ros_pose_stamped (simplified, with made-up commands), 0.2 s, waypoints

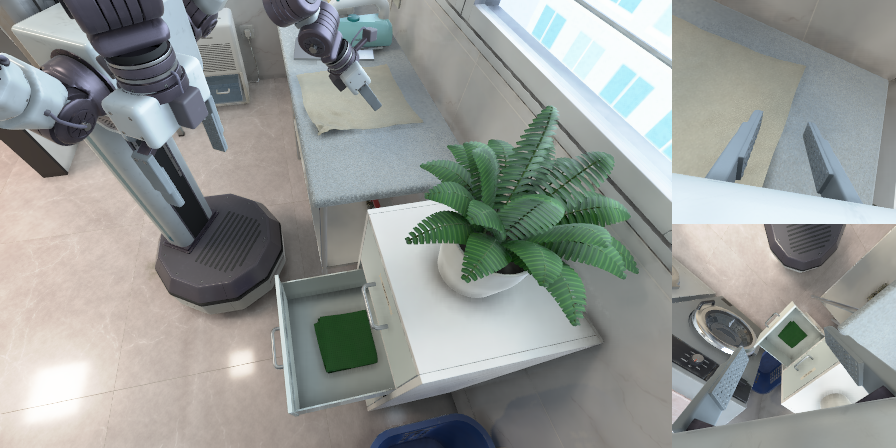R 405 -257 630, 0 0 -100, 0 100 0, 104. L 556 200 488, 47 38 -80, 64 -77 0, 53. Camera 694 -490 962, -17 53 -83, 94 34 2
right_pose: {position: {x: 0.4053, y: -0.2569, z: 0.6297}, orientation: {x: 0.000, y: 1.000, z: 0.002, w: 0.000}}
right_gripper: {position: 0.1040}
left_pose: {position: {x: 0.5561, y: 0.1997, z: 0.4881}, orientation: {x: -0.892, y: -0.322, z: -0.300, w: 0.107}}
left_gripper: {position: 0.0535}

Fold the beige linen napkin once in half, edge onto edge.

right_pose: {position: {x: 0.4054, y: -0.2564, z: 0.6296}, orientation: {x: 0.000, y: 1.000, z: 0.001, w: 0.000}}
left_pose: {position: {x: 0.6020, y: 0.2329, z: 0.4921}, orientation: {x: -0.911, y: -0.247, z: -0.319, w: 0.083}}
left_gripper: {position: 0.0680}
